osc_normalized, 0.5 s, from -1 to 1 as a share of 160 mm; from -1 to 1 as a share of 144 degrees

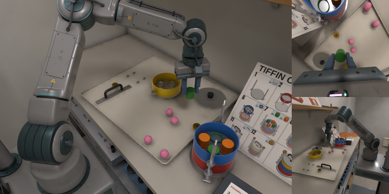R 558 -64 156, 3 -1 -100, -86 51 -3, 34. Base. Camera 55 -482 668, 45 62 -64, 79 -62 -5

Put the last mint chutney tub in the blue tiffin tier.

[-0.346, -0.709, 0.136, -0.002, 0.000, -0.103, 0.41, 0.000, 0.000, 0.000]
